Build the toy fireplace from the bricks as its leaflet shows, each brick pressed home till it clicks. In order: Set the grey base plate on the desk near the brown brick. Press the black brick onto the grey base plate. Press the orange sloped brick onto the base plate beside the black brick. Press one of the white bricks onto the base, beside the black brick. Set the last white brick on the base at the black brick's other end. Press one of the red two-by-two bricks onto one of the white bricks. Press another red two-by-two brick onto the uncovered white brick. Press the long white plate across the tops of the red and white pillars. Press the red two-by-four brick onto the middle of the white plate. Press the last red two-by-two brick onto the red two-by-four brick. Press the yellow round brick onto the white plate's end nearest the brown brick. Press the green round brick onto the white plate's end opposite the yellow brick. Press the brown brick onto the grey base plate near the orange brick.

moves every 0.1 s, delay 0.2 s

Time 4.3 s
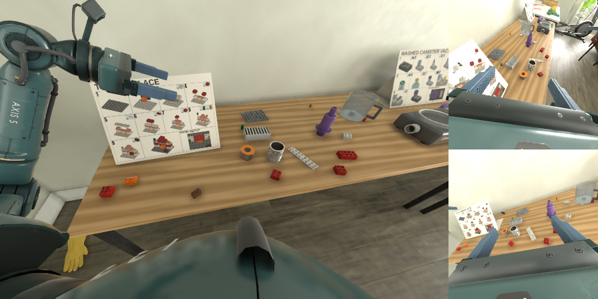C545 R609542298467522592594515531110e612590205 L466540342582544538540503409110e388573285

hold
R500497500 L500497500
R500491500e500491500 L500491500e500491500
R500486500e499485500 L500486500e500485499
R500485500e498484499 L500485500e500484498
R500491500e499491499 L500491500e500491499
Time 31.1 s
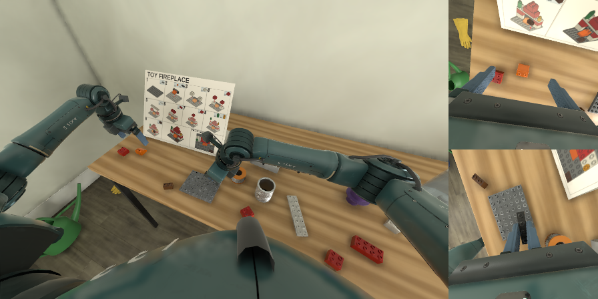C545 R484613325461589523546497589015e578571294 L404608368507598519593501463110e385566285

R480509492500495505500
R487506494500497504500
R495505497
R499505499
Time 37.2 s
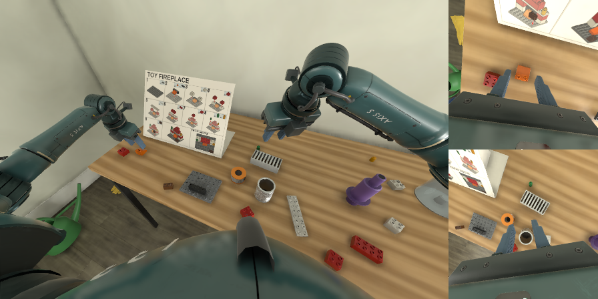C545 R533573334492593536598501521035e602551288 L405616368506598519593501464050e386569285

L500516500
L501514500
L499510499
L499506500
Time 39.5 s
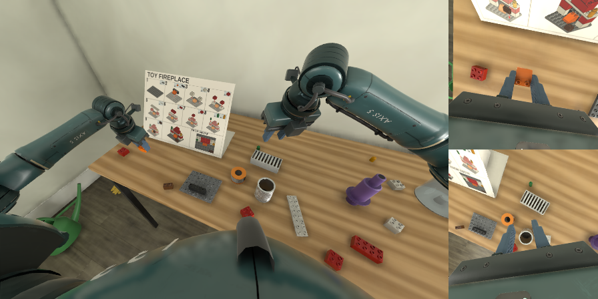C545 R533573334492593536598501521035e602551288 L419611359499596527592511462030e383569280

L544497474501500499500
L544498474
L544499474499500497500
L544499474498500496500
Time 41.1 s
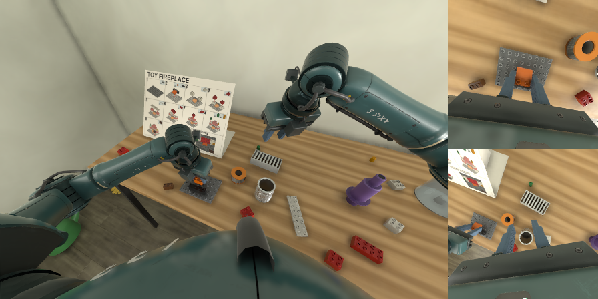C545 R533573334492593536598501521035e602551288 L476615326507598518592500462030e405584292

L500501500
L500504499
L500508499
L500512499
L500513500
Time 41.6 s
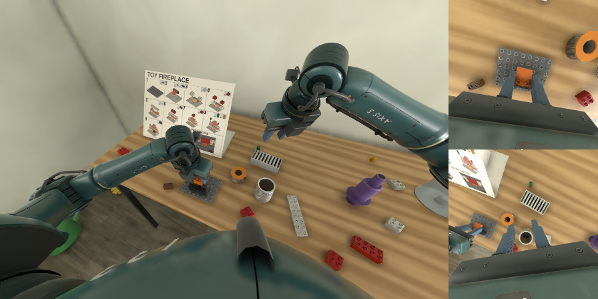C545 R533573334492593536598501521035e602551288 L476617326507598518592500462030e405585292

L500509500
hold
hold
hold
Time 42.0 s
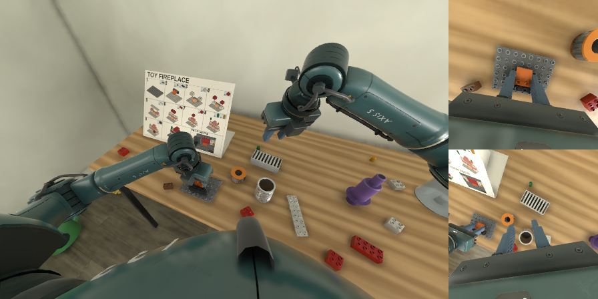C545 R533573334492593536598501521035e602551288 L476621326507598518592500462030e405586290

L500504500
L500509500
L500511500
L500512500
L500512500
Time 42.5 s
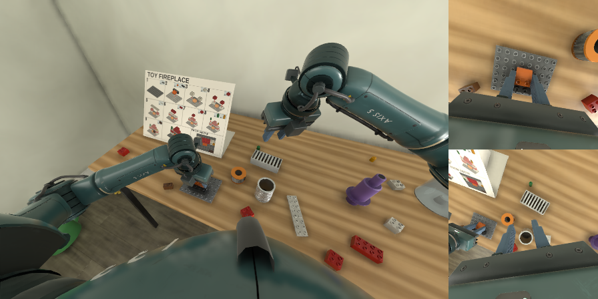C545 R533573334492593536598501521035e602551288 L476622326507598519592500462030e405586290

L500510500
L500506500
L500502500
L500501500
hold
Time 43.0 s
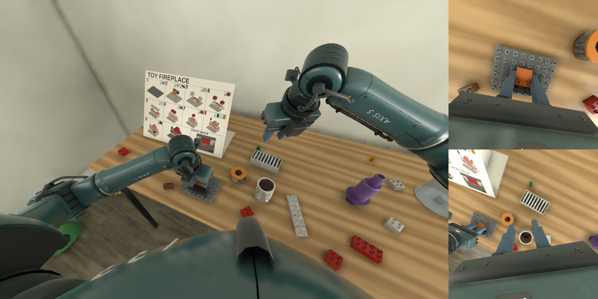C545 R533573334492593536598501521035e602551288 L476623326507598519592501462030e404587290

hold
hold
L500500500500500500520
hold
hold
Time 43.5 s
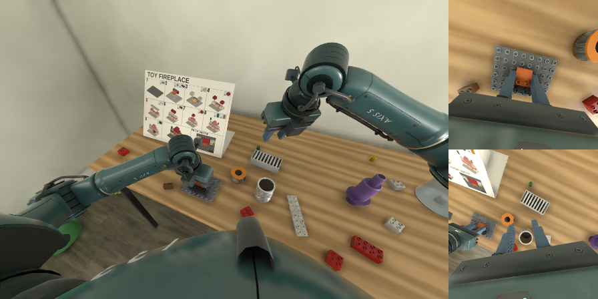C545 R533573334492593536598501521035e602551288 L476623326507598519592501462030e404586290

hold
hold
hold
hold
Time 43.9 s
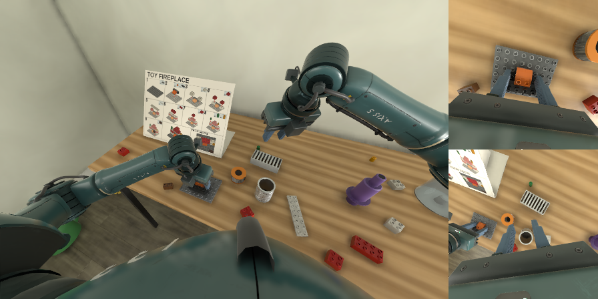C545 R533573334492593536598501521035e602551288 L476623326507598519592501462050e404586290

R516505503498506501515 L500489500
R533511507497513501500 L497478501
R544513510497517502500 L483474508502501500500
R545512510497517502500 L467476515503502500500
R545512510498517502500 L457479520504501501500
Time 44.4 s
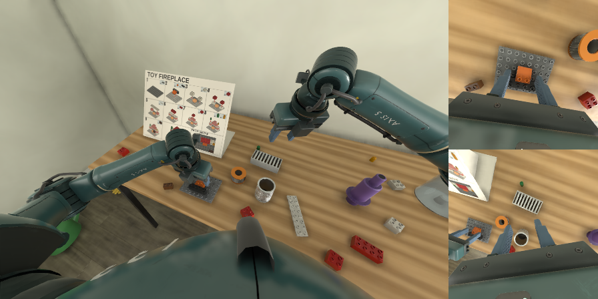C545 R542576336495594535600502509050e605552285 L475617326508598519592500462050e404585291

R545511510498517501500 L455483521505501502500
R547511510499518501500 L453489522505502503500
R547509510500518501500 L452494522504502504500
R547509509500518502500 L452498523503501505500
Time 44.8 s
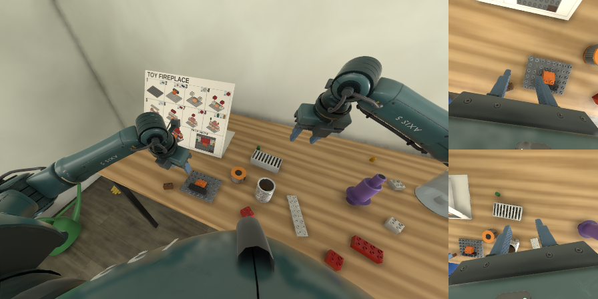C545 R564581341501595532598505481050e615554275 L455608335506596526591506459050e389574285

R547508509501518502500 L452501523502501506500
R547508506501518501500 L452503522502501505500
R548508504501518501500 L451502522502501504500
R548508500502518502500 L451502523501501503500
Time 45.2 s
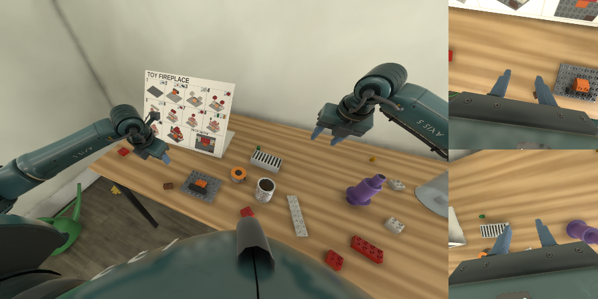C545 R581585344506595532591508459050e619554270 L437608343500596529590513458050e382569280

R548509497502518502500 L452502523500502502500
R548508494501518501500 L453502523500502500500
R547508492500518501500 L452501522499502498500
R545508489500517501500 L452500522499503495500
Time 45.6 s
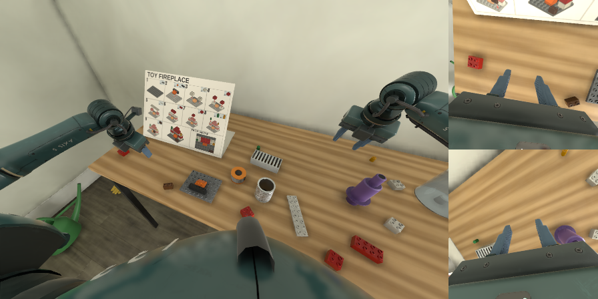C545 R604588343513594531575511434050e625554259 L414609354498596529588516456050e376562274

R544509486500517501500 L453499522499503493500
R543511485499517501500 L456498521499503492500
R542514485498518501500 L461498519499503492500
R540517486498518501500 L472499513499502494500
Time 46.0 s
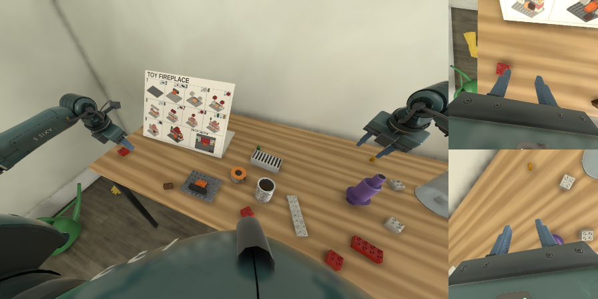C545 R621592339517595527558512420050e628554253 L397609362506596528588508452050e376560274

R539519486497517500500 L483500508500501496500
R537522486497517499500 L492499504
R534524488496517498500
R533526489496517498500
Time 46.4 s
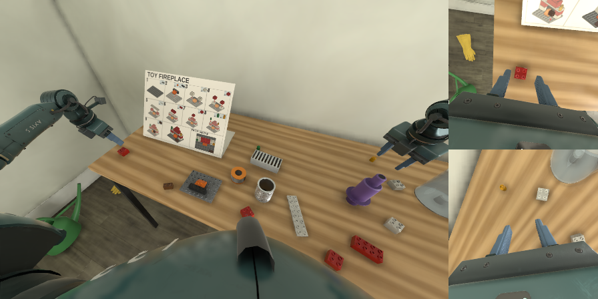C545 R637599333522596518536510407050e630554249 L386608367515595527587500450050e378561277

R530527490496516498500
R524523491497513497500
R517518493497510497500
R512512496498507498500
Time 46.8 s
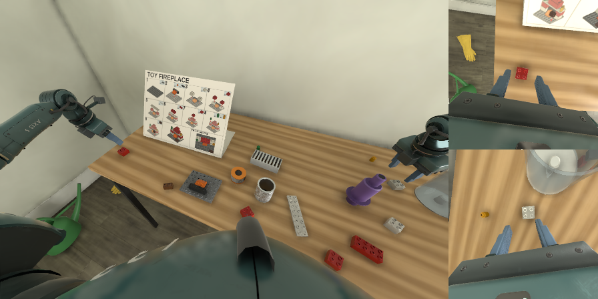C545 R652611328528596506511503401050e628557250 L386608367515595527587500450050e378561277

R509509497499505499500
hold
hold
R500500500
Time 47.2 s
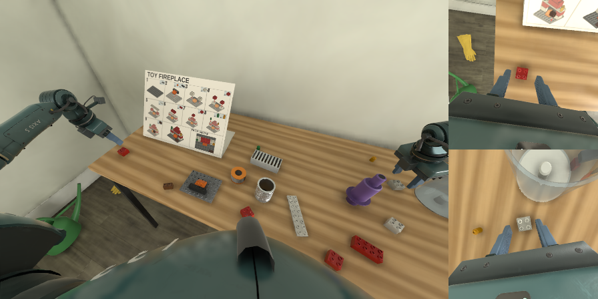C545 R656615327530595502503501400050e628558251 L386608367515595527587500450050e378561277

hold
R500501500
R500505500500501500500
R500511501500502500500
R500515500
R500515500
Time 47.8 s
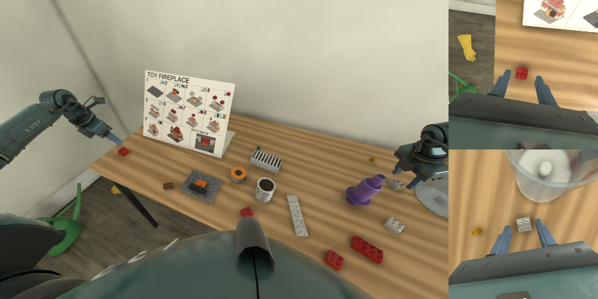C545 R656616327531595502503501400050e628558252 L386608367515595527587500450050e378561277

R500513500
R500510500
hold
hold
